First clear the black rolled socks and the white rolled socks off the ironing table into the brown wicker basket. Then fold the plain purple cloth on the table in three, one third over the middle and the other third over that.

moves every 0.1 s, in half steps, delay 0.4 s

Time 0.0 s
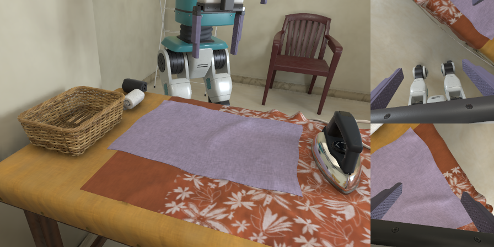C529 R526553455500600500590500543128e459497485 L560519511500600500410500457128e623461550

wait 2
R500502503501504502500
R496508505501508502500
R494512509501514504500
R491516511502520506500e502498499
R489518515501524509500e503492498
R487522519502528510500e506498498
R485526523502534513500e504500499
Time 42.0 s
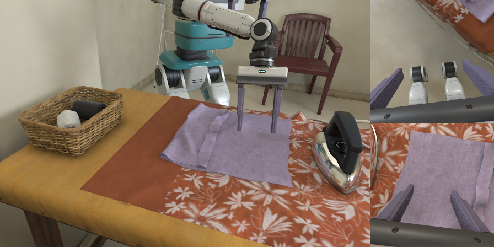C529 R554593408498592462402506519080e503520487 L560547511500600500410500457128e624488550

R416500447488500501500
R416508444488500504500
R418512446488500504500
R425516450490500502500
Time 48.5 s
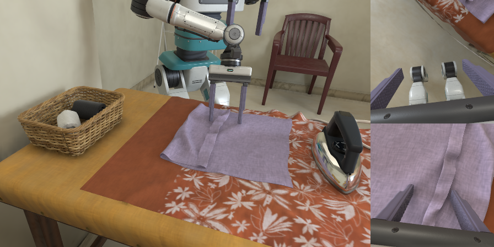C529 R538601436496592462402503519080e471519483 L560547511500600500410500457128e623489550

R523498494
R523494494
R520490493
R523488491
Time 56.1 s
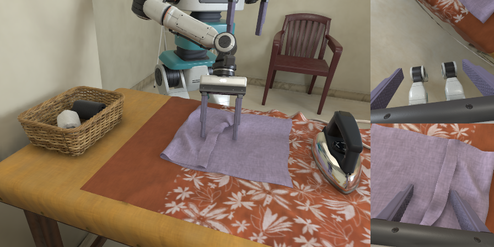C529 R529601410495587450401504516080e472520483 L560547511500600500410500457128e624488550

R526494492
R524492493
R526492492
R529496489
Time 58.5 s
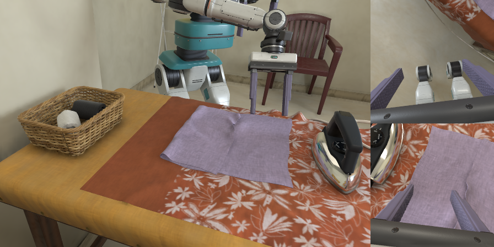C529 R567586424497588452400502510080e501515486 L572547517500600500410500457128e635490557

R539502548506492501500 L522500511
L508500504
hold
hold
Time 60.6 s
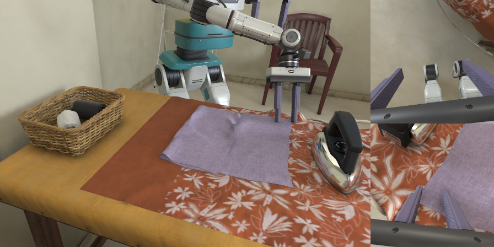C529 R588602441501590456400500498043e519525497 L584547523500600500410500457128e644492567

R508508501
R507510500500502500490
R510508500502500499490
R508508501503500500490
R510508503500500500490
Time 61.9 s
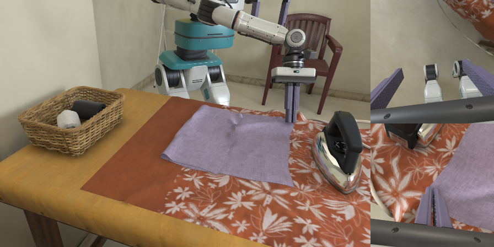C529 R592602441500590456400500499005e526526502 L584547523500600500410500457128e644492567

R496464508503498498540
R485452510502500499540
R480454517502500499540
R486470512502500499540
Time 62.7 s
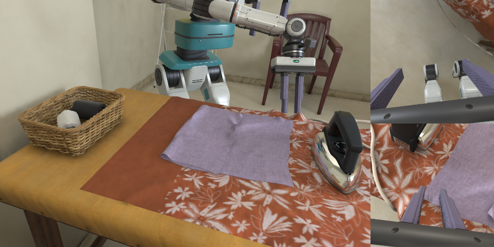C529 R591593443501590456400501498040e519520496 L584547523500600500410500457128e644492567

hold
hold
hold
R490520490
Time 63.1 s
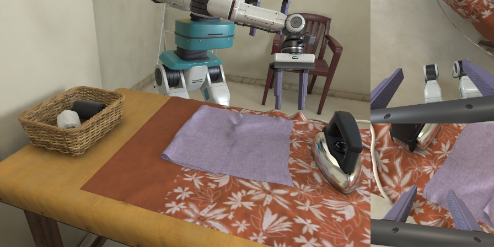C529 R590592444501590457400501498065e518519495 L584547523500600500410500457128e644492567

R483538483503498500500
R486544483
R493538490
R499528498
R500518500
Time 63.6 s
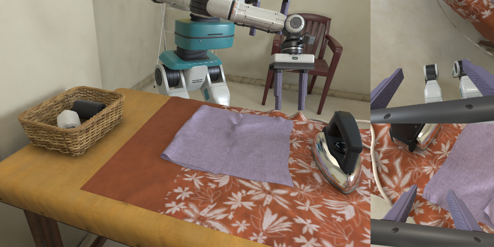C529 R589593443501590457400501498065e518520495 L584547523500600500410500457128e644492567

R502508499
hold
hold
hold
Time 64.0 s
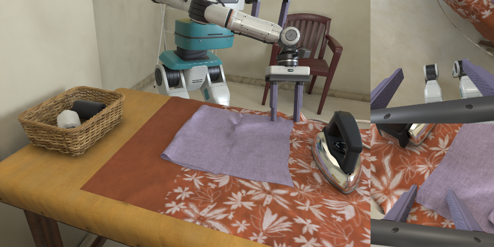C529 R587601441501591458400500497065e518524496 L584547523500600500410500457128e644492567

R500506500
R500508500
hold
R500510500500500500490
R502510499500500500490
R503510500500500500490
R504510499501500502490
R506510501501500502490
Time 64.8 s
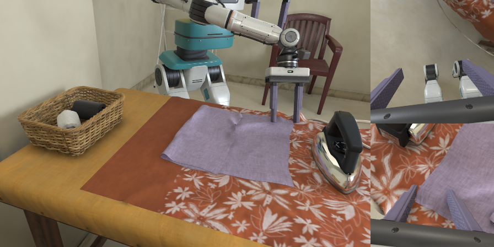C529 R587602441502591458400500497065e518525496 L584547523500600500410500457128e644492567

R508510501502500499490
R506510501500500500490
R507510503500500500490
R507512503501500502490
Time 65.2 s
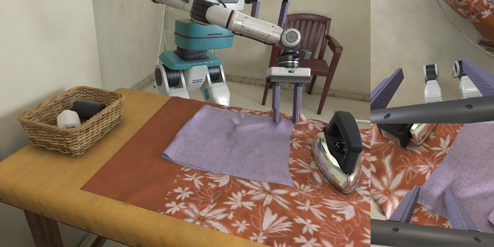C529 R588602440501591457400500497053e520525497 L584547523500600500410500457128e644492567

R508512501503500500490
R507510503502500499490
R508510501502500499490
R507510503500500500492
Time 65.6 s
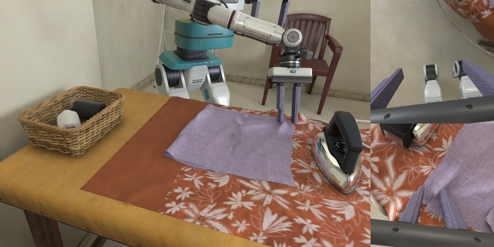C529 R590602440501590457400500497027e521525498 L584547523500600500410500457128e644492567

R510510503500500500492
R507510503
hold
hold
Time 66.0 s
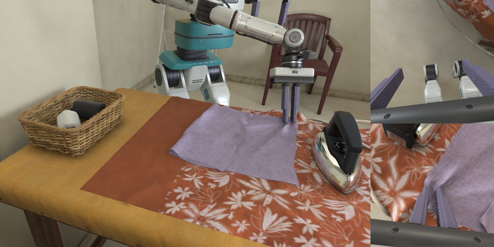C529 R591602440501590457400500498008e524525500 L584547523500600500410500457128e644492567

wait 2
R493478505504502499500
R484454509504508499500
R466444511506516498495
R449446519509520499500
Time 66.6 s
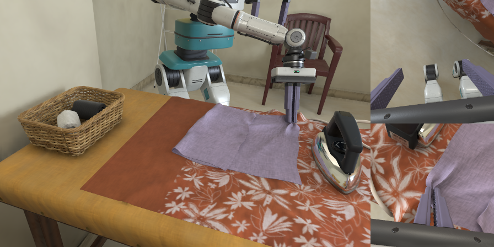C529 R592602440501590457400500498006e526526502 L584547523500600500410500457128e644492567

R430454522509526499500
R418464529512532499500
R410478529513536498500
R409490530513536498500
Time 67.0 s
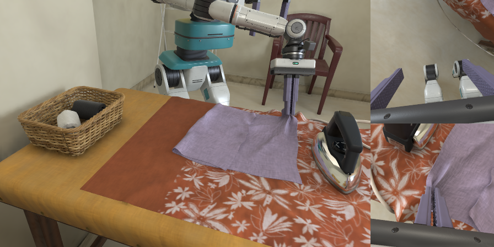C529 R589594442499591459400501504005e520520496 L584547523500600500410500457128e644492567

R407508531512534499500
R411520531512530499500
R421530527510524500500
R435536522507518500500
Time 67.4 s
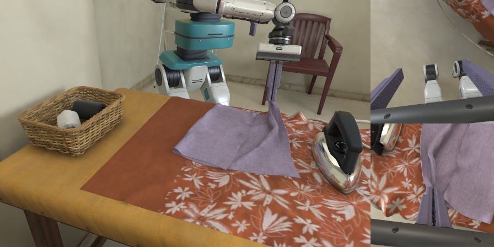C529 R572586448493594467404502526003e504515487 L584547523500600500410500457128e644492567

R447542518506512501500
R456542511503506500540
R475526506500502500540
R492508503500502500540
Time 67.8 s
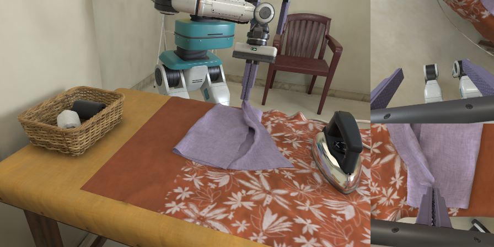C529 R555588453489596475411501545003e487517483 L584547523500600500410500457128e644492567

R500500500501500502540
R500500500501500502540
R500500500500500500540
R500500500500500500540
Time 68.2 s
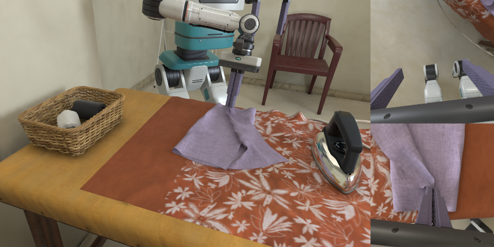C529 R543597457487597479414500551003e479520483 L584547523500600500410500457128e644492567

R500500500500500500540
R502500499500500500523
hold
hold
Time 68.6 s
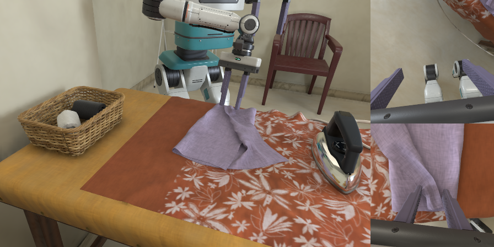C529 R543597457487597479414499552055e479520483 L584547523500600500410500457128e644492567

hold
R492502513507486500500
R483506524515474497500
R477510523515474497500
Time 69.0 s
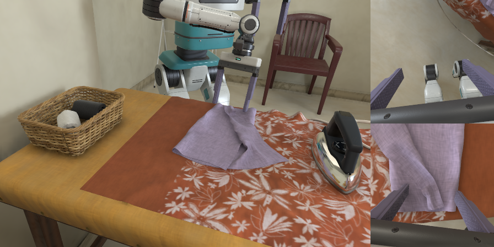C529 R543597457486597479414499552100e479520483 L584547523500600500410500457128e644492567

R482512520512478499500
R488516514507488500500
R490516507
R496510501
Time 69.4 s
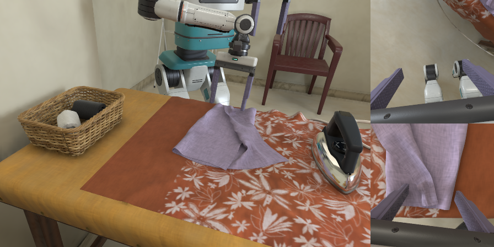C529 R541598460490598484409497541100e475521483 L584547523500600500410500457128e644492567

R497504500500500500500
R488500504
R474500508
R470500509
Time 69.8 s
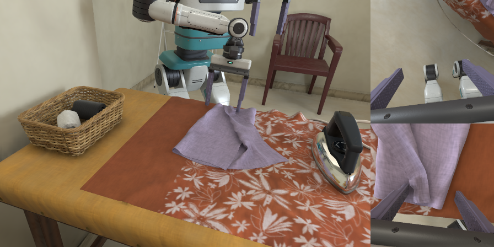C529 R538601463491599488406496533100e471522483 L584547523500600500410500457128e644492567

R471500511
R471498511
R471498511
R473494510
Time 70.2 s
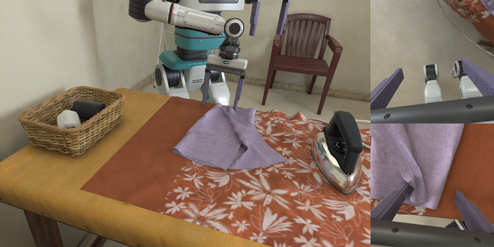C529 R535601463491599488406496533100e468522483 L584547523500600500410500457128e644492567

R474492508
R474490508
R471494511
R469496512
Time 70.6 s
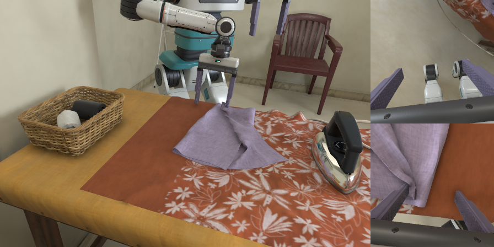C529 R528601466492599488406496533100e461522484 L584547523500600500410500457128e644492567

R470496509
R473482500
R478464486
R485448476e485474503
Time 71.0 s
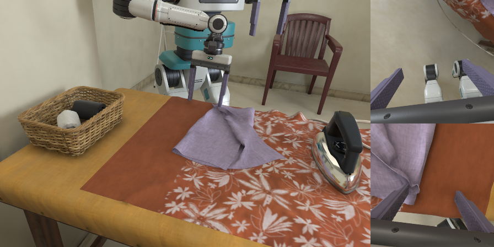C529 R522599468492599488406496533100e455521486 L584547523500600500410500457128e644492567

R490444473e497470500
R496464481
hold
hold
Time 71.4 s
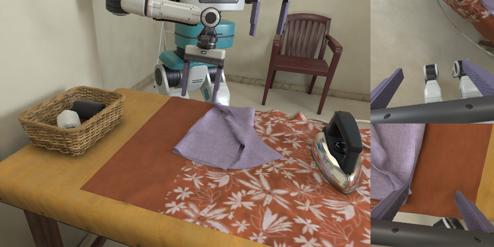C529 R516593467492599488406496533100e449519487 L584547523500600500410500457128e644492567

hold
hold
R500500500
R511494485494494499480
R531488454487482499500
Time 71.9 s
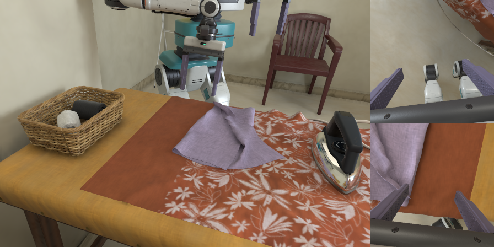C529 R516587464491599488406496533100e448515487 L584547523500600500410500457128e644492567

R543484433483474497500
R547484428480474497500
R547486428478474496500
R548490429478474496500
R548496429479474495500
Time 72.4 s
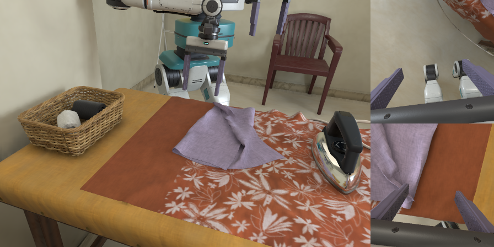C529 R519586459493598483404497527100e451514486 L584547523500600500410500457128e644492567

R545502429479472495500e521502495
R546506431478472496500e519502496
R548506429478474496500
R549508431479474495500
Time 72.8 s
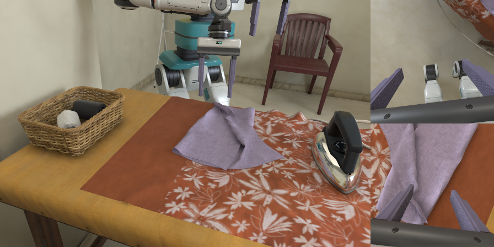C529 R529583443500595468400502507080e457514484 L584547523500600500410500457128e644492567

R548508432479472495500
R546506431478472496500
R549508431478474496500
R550508433479474495500
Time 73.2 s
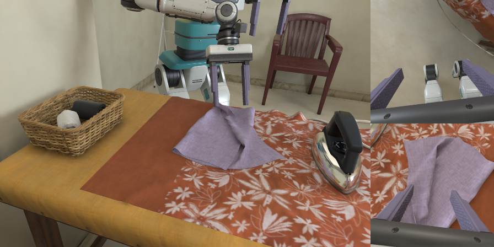C529 R539583429509589456401504488080e463515483 L584547523500600500410500457128e644492567

R548506432480474497500
R536504447483480497500
R518502477490490497500
hold
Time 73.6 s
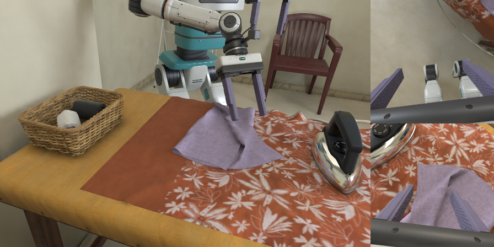C529 R551585412523580445406503465080e469519483 L584547523500600500410500457128e644492567

hold
hold
R510520483499500498463
R519536465
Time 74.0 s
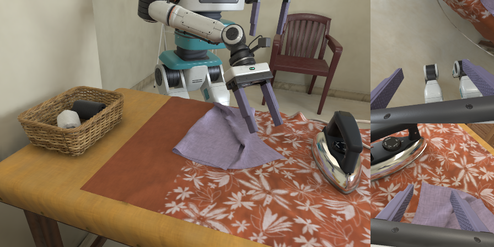C529 R559586401533573440413500452080e475522483 L584547523500600500410500457128e644492567

R524544461496498498500
R523542464
R515542472
R510540483499500498500
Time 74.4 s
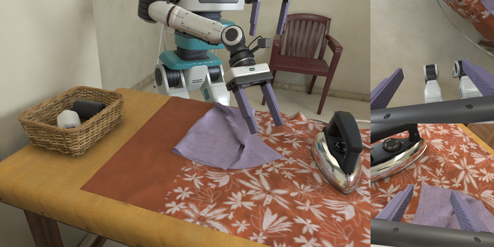C529 R559587400533573440413500452080e477523483 L584547523500600500410500457128e644492567

R506530491
R502518496
R500508500
R498506501
